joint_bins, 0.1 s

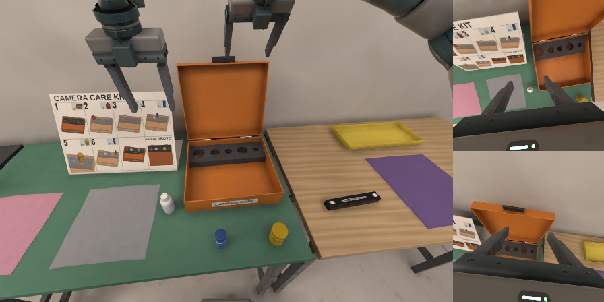R joints 113 23 -81 94 -101 91 -116, 710 -61 409, 60 6 -80, 10 -99 0, 107. L joints 143 33 -125 109 -57 74 -116, 550 187 326, 14 1 -99, 7 -100 0, 84. Torso joints 632. Base. Head 0 44. Camera 138 0 561, 72 0 -69, 0 -100 0

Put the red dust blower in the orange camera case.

126 119 126 117 123 123 126 212 124 140 129 138 114 129 134 153 129 128 128 128 128 128
